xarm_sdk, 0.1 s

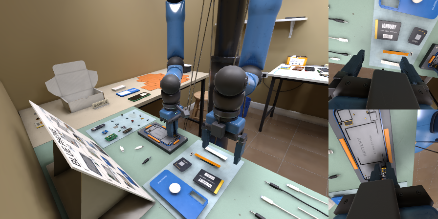R 410 40 836, 0 0 -100, -100 0 0, 17. L 451 282 902, 0 0 -100, 0 -100 0, 94. Base. Camera 834 442 1252, -61 -64 -46, -70 71 -6
right.set_servo_cartesian([410.4, 40.1, 835.9, 179.9, -0.1, -90.2])
right.set_gripper_position(153)
left.set_servo_cartesian([450.9, 281.9, 901.7, -180.0, -0.2, -0.2])
left.set_gripper_position(850)
base.move(0.0, 0.0, 0.0)

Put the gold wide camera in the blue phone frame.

right.set_servo_cartesian([409.2, 40.1, 838.6, 179.8, -0.1, -90.2])
right.set_gripper_position(236)
left.set_servo_cartesian([450.5, 282.1, 901.8, -180.0, -0.2, -0.2])
base.move(0.1, 0.1, 0.0)
